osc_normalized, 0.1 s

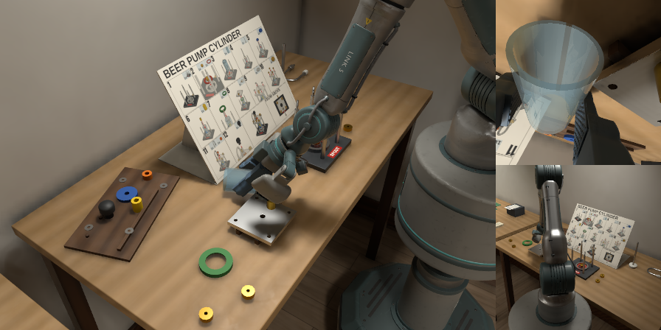R 395 460 32, 53 34 -78, -54 84 0, 57. Base. Camera -114 1008 695, 52 -58 -62, -75 -66 0

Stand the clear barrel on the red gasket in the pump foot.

[0.000, 0.001, 0.040, 0.000, 0.000, 0.000, -0.05, 0.000, 0.000, 0.000]
